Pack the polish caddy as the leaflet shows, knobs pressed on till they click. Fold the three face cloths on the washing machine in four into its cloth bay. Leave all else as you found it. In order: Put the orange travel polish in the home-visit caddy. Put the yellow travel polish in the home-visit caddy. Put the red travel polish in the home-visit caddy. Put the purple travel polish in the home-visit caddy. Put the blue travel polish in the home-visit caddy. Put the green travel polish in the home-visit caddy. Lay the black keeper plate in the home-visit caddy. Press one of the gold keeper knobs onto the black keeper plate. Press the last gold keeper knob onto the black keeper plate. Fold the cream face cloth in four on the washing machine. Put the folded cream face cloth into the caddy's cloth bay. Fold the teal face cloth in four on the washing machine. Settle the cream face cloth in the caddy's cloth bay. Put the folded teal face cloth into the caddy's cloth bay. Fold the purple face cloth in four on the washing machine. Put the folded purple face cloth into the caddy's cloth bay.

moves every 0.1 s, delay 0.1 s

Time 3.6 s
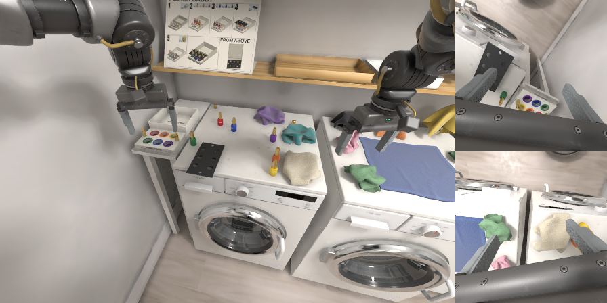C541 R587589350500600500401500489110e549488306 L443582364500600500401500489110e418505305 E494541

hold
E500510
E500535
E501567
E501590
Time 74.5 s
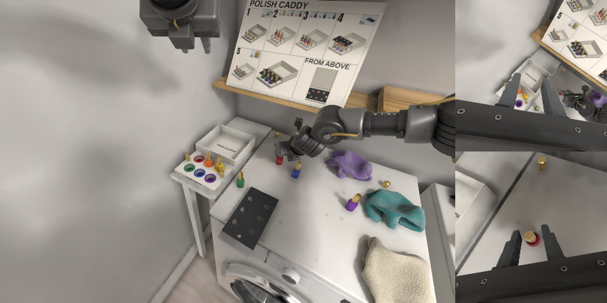C541 R549629394490576564599500515034e605548322 L480527360503563578600501495035e422477282 E497541

R500500500
hold
R500500500500500500496
hold
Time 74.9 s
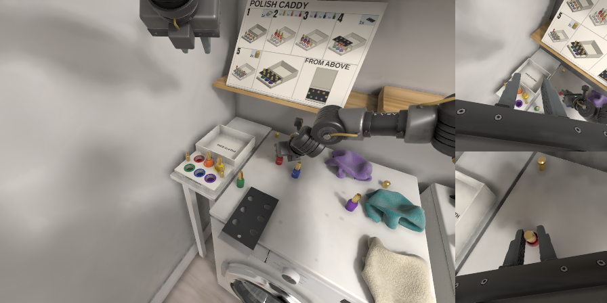C541 R549629394490576564599500515017e605548322 L480527360503563578600501495035e422477282 E497541

R500500500500500500495
hold
hold
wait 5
R500493500
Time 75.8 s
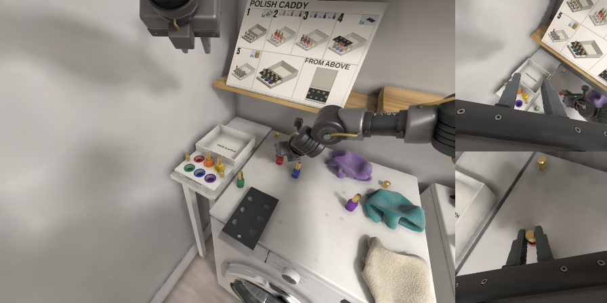C541 R549629394490577564599500515015e605548322 L480527360503563578600501495035e422477282 E497541

R500487499
R499483500
R498483499
R490479500e492485502
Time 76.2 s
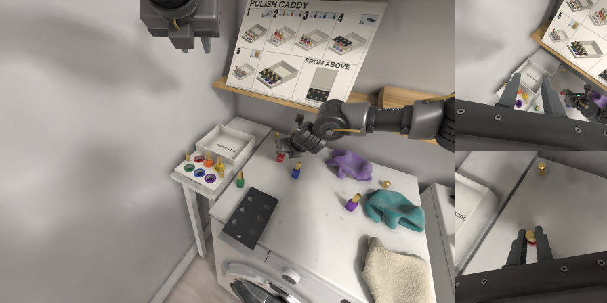C541 R549625394490577564599500515015e606546321 L480527360503563578600501495035e422477282 E497541

R481474500e485479504
R475472500
R474472500
R470474500
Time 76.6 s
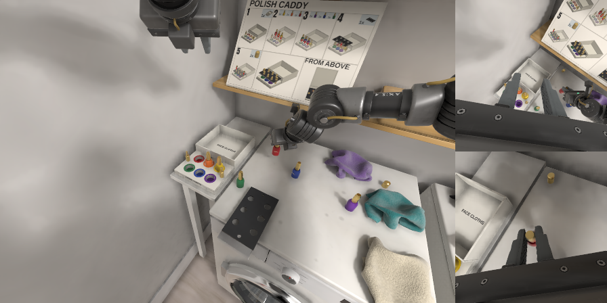C541 R542615394490576564599500516015e601539322 L480527360503563578600501495035e423477282 E497541

R467476500
R464477500
R462479501500499500500
R457486501500495500500
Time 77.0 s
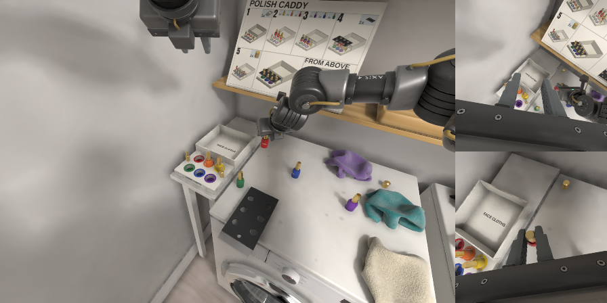C541 R529605394490576564599500516015e591533325 L480527360503563578600501495035e422477282 E497541

R453495500500490500500e471496506
R451500500500487500500
R452500500500487500500
R450500500500487500500
